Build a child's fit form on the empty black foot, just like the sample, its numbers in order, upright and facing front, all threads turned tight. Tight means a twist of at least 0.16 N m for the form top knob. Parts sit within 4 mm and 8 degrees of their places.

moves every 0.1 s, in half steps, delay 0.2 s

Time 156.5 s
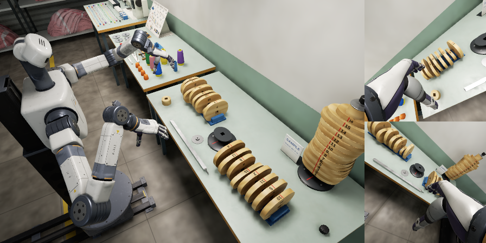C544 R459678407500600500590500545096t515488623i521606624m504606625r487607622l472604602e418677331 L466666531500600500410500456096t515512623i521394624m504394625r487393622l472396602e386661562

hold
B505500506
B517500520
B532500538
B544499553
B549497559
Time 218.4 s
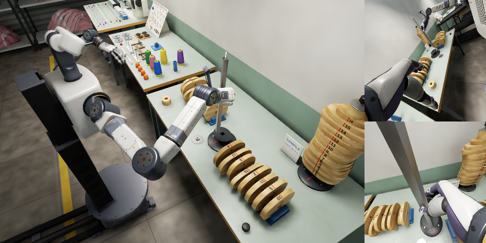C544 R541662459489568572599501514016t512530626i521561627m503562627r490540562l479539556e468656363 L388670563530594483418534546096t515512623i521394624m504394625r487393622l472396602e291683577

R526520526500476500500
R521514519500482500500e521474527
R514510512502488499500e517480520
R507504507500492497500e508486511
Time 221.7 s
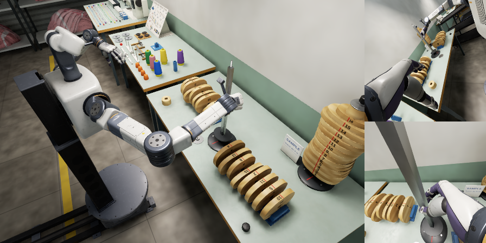C544 R548676465473568569593500536016t513530626i521561627m503562627r490540562l479539556e475650370 L388670563530594483418534546096t515512623i521394624m504394625r487393622l472396602e292683577

R498532501
R498536501499498498500
R498534501
R498526501
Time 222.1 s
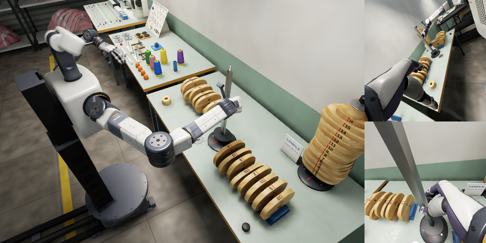C544 R548683465473568568593500537016t512530626i521561627m503562627r490540562l479539556e475651370 L388670563530594483418534546096t515512623i521394624m504394625r487393622l472396602e292683577

R498516501
R498506501
hold
R500504500498500501500
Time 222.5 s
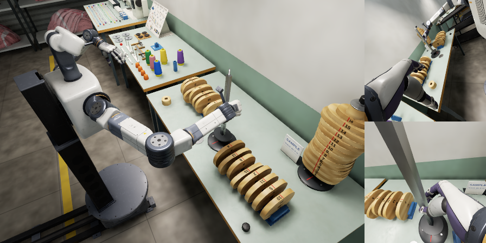C544 R548687466473568568593500538016t513530627i521561627m503562627r490540562l479539556e475651370 L387670563530594483418534546096t515512623i521394624m504394625r487393622l472396602e292683577

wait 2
R500504500t501505499i500497499m500498499
Rt499500500i500499500m500499500
Rt500498500i499502500m500502500
Rt500496500i499504500m499505500
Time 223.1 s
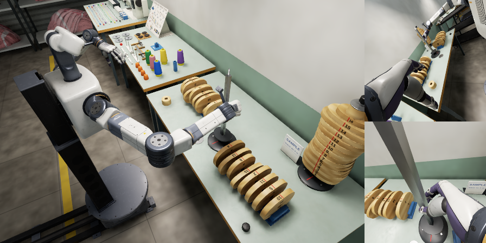C544 R548687466472568568593500538017t514530627i522561627m503562627r490540562l479539556e475651371 L387670563530594483418534546096t515512623i521394624m504394625r487393622l472396602e292683577

Rt501491498i499510499m500510499r500500501l500500501
Rt501491498i501511499m502510499r500500502l500500502
Rt501496498i502506498m503504499r500500502
Rt501500499i503501499m502499499r500500502l500500502
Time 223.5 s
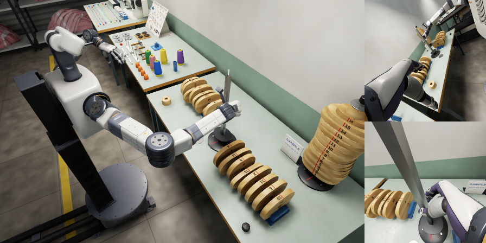C544 R548687465472568567593500538031t514523626i521568627m503570626r490540563l479539557e475651371 L388670563530594483418534546096t515512623i521394624m504394625r487393622l472396602e292683577

Rt501502500r500500502
Rt500502500i501499500m501499500
hold
Rt500501500
